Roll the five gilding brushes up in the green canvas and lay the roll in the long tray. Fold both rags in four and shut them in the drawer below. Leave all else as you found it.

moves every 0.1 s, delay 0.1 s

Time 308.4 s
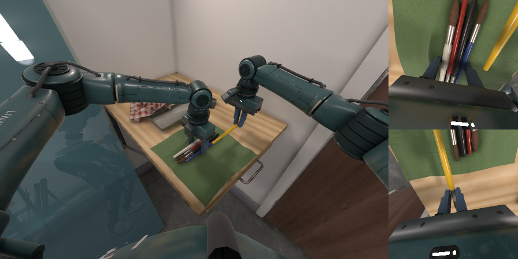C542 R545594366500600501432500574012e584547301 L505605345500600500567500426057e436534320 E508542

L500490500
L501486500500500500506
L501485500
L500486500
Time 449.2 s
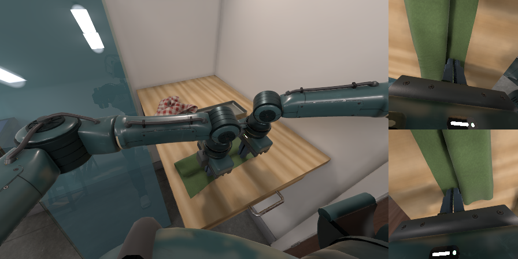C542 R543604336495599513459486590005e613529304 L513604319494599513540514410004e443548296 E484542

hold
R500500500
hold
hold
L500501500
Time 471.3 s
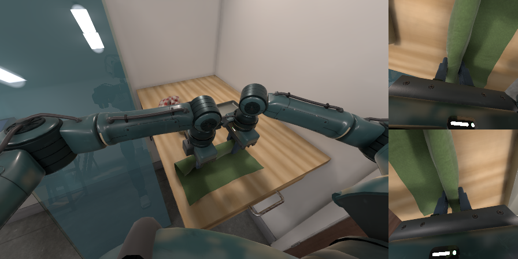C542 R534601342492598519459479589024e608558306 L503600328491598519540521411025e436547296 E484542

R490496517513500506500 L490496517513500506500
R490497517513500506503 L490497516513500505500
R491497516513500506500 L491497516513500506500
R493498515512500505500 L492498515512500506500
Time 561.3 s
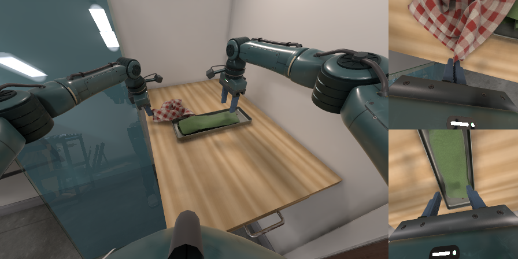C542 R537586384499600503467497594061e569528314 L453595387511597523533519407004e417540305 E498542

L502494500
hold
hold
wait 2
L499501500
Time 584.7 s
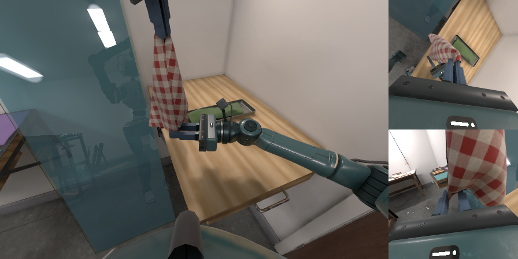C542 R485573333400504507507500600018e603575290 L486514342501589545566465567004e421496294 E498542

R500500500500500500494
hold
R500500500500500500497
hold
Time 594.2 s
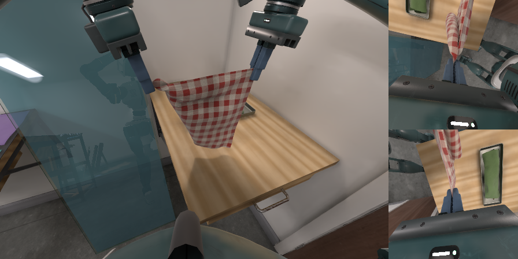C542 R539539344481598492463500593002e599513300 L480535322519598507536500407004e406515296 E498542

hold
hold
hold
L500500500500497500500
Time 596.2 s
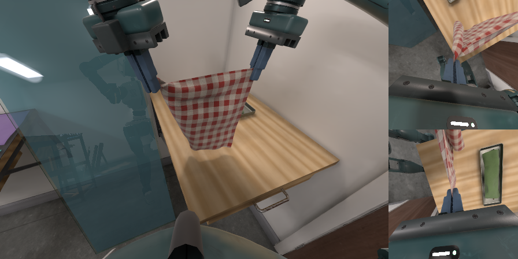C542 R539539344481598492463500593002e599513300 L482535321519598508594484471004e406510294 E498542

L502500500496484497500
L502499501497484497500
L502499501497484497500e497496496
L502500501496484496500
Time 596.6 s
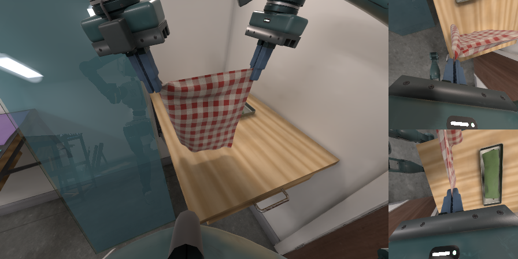C542 R539539344481598492463500593002e599513300 L483534321522597508598478495004e405509293 E498542

L501500501496484496500
L502500501496484496500
L502499500497483497500
L502499500497483497500
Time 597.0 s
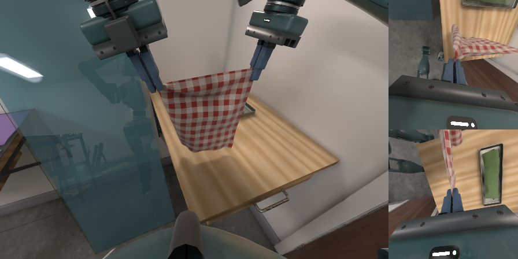C542 R539539344481598492463500593002e599513300 L484534322525596508594473520004e404508292 E498542

L502499501497484496500
L502500501496484496500
L502500501496483497500
L502500501496484497500
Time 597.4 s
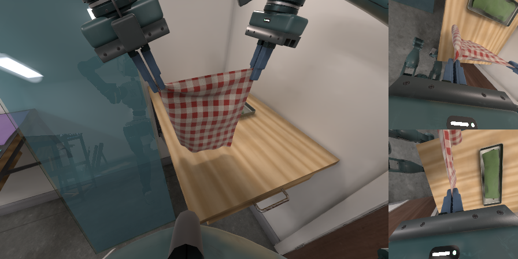C542 R539539344481598492463500593002e599513300 L484534322528595509587470540004e404508291 E498542

L502499501497484496500
L501499501497483496500e497495495
L501499501497484497500
L501500501497487497500
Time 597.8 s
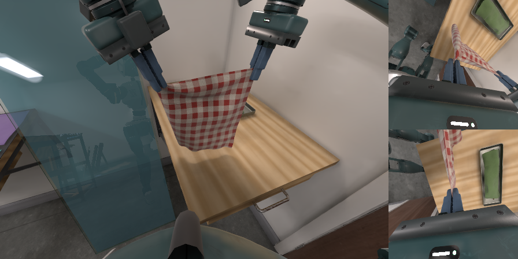C542 R539539344481598492463500593002e599513300 L485534323531594512571469563003e402506290 E498542

L501500501497491498500
L501500501499495499500
hold
L500500500500500500500
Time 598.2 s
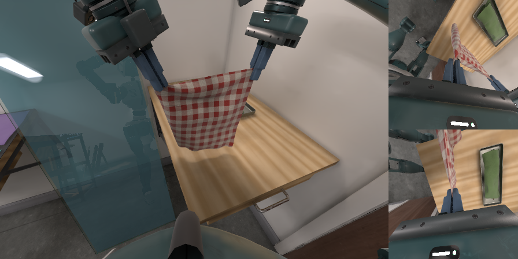C542 R539539344481598492463500593002e599513300 L486534323532594513564469570003e402506289 E498542

hold
hold
hold
hold
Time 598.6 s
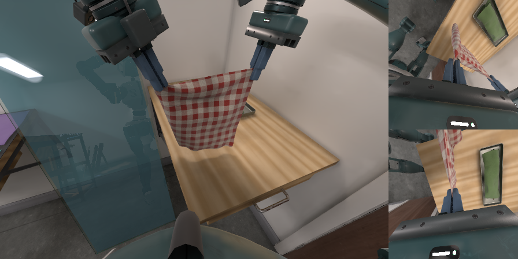C542 R539539344481598492463500593002e599513300 L486534323532594513564469570003e402506289 E498542

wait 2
R501502496 L501502496499498500500
R503504491 L503504491498495500500
R506506486 L505505485497491501500
R508507482500501500500 L507506482496489501500
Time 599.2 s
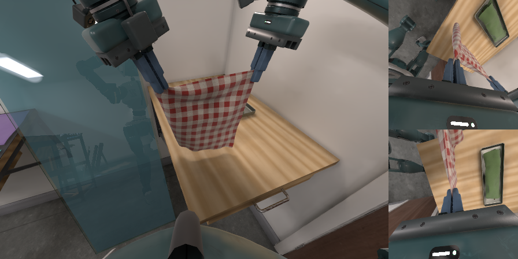C542 R539540342481598492463500593002e602514299 L486535320531594512561470574003e402505289 E498542

R508508480 L508508480496489500500
R506509482e515503489 L506509482496489500500
R502511494 L502511493497492500500
R498513507 L497513506498495500500
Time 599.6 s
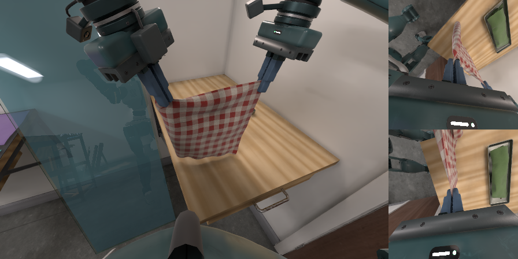C542 R542543335481598493464500593002e607516295 L489538313529595512548475584003e403504289 E498542

R495516515 L494516515498497500500
R494516516 L494516517
R494515515499500500500 L494515516499499500500e496507502
R494515515 L494514515
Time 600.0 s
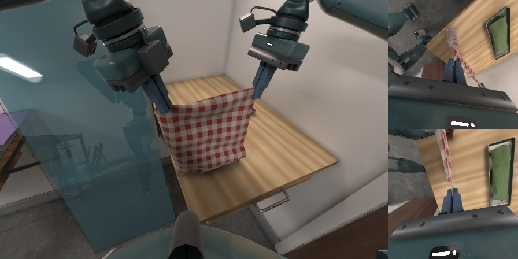C542 R540550340481598492464501593002e604519298 L487545319529595511545477586003e402508290 E498542

R494515516499500500500 L493515516499500499500
R494515516499500499500 L494516516
R494515516 L494515516499500499500
R494515515499500500500 L494514515499500500500
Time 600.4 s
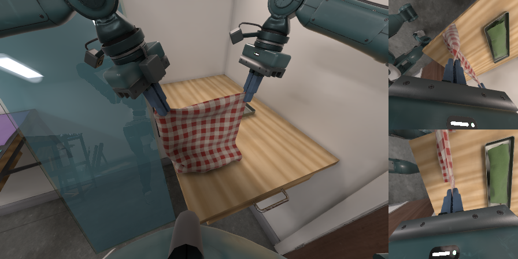C542 R538556347482598490464503593002e599521302 L485551325530595510545477587003e400512291 E498542

R494515516499500500500 L493514516
R494515516 L494515516499501500500
R494514516 L493515516
R494514516499500500500 L494514516500501500500
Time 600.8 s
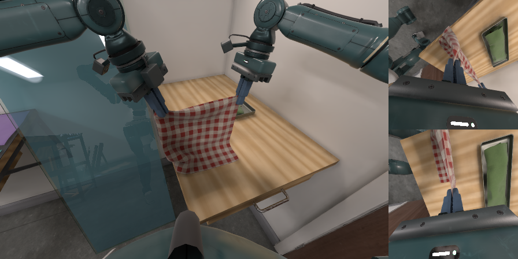C542 R535562353482598489464504593002e594524306 L482557332530595508545479587003e400517293 E498542

R494514516 L494514516500501500500
R494515516e485502507 L494514517500501500500
R494515516500500499500 L493514516500501500500e502506503
R493513517 L493514516500501500500e502505503
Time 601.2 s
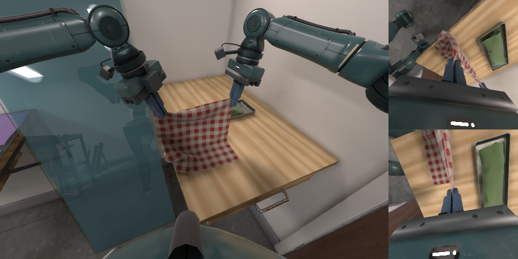C542 R532568360482598488464505593002e587525309 L479563339530595507547479586003e401520294 E498542

R493511518 L493511517500502500500e503505504
R493508519 L493509519501502500500
R493507520 L492506520501503500500
R492506519 L492506520501503500500
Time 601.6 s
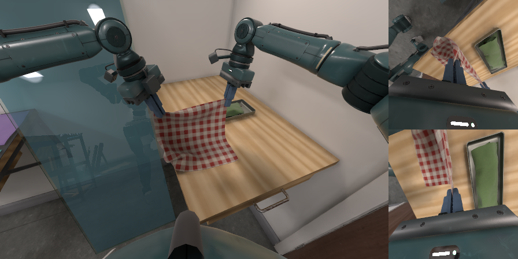C542 R529573368482598488464505593002e578527313 L476568346531595507549478584003e402523296 E498542

R493505516 L494505516501502500500
R495503512 L495504512
R498502506
hold
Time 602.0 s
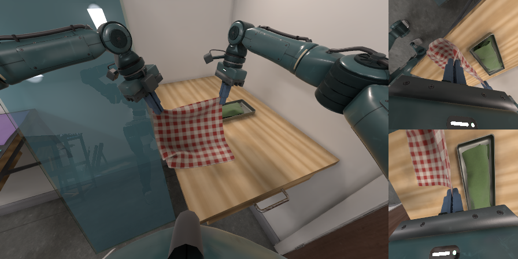C542 R527575374483598488464505593002e570529314 L474570353531595507551478583003e403524297 E498542

L500500500
hold
hold
hold
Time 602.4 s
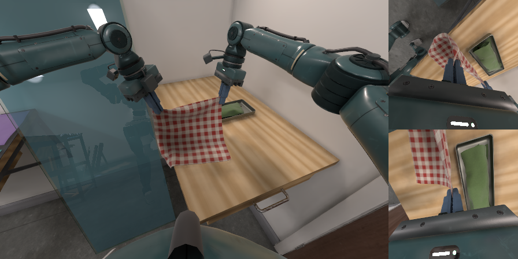C542 R527575374483598488464505593002e570529314 L474570353531595507551478583003e403524297 E498542

hold
hold
hold
R502495497 L502496497499501500500
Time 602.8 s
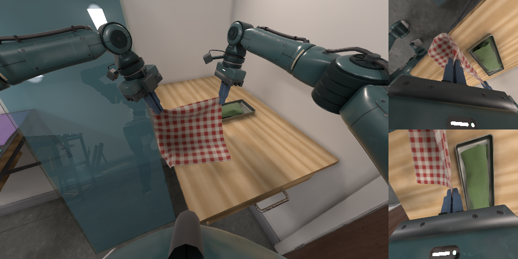C542 R527575374483598488464505593002e570529314 L474570353531595507551478583003e403524297 E498542

R504490494 L504491494497501499500
R507484490501500501500 L507486490495500498500
R509481488 L509483487493500498500
R509479487501500501500 L510482486493500498500
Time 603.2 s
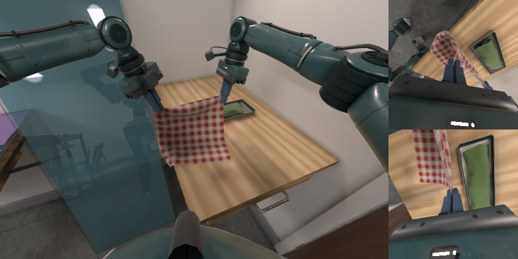C542 R529570371482598489464504593002e577526313 L476566350533595502551481584003e404523297 E498542

R509479486 L510481486493500497500
R509478486501500500500 L509481486492500497500
R509478486501499500500 L509481485492500497500e505492501
R510479486502499501500 L509481485492500497500e504492500
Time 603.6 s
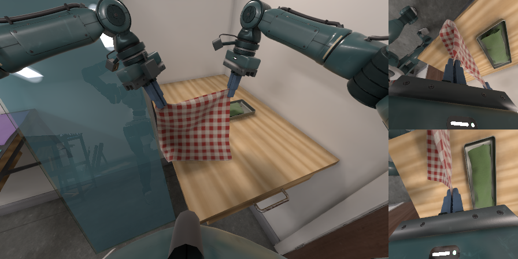C542 R533561365482598491464502593002e585522310 L480558344536593491551488585003e406520298 E498542

R510479486 L509482485493500498500e505493501
R509481484 L509484483493500498500e503495500
R508483481e516489489 L509486481493500497500
R508484479500500500500e518491488 L508488479493500497500
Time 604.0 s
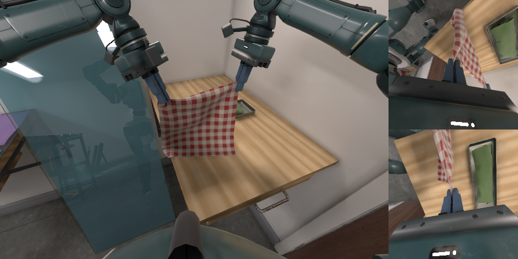C542 R536554360481598492464500593002e590520307 L483551338539590483550494586003e407518298 E498542

R509484479 L508488479494501498500
R509485479 L508488479494500498500
R508486479 L508488480493500498500
R507488482 L506490483494500498500
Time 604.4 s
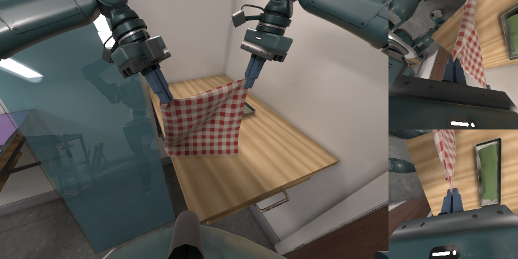C542 R540547351480598493464500593002e598517302 L487546329543587475550500586003e407517297 E498542

R505491488 L504493488496500498500
R503496494 L502496494498500499500
L500499498
R500500500
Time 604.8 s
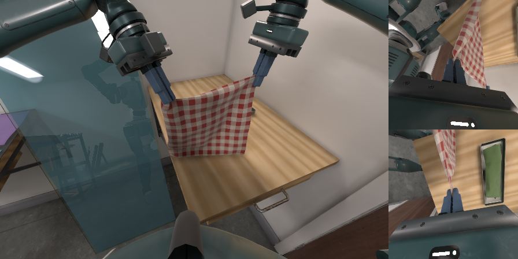C542 R542543345481598492464500593002e601516299 L489543324545584470550504586003e407517297 E498542

hold
hold
hold
hold
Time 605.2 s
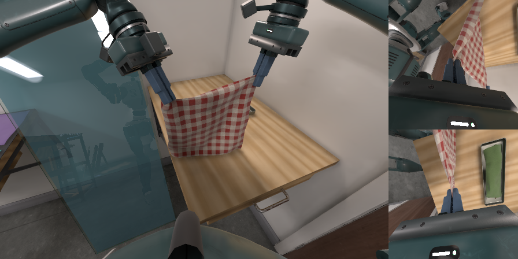C542 R542543346481598492464500593002e601516299 L489543324545584470550504586003e407517297 E498542

hold
L500500500
hold
hold
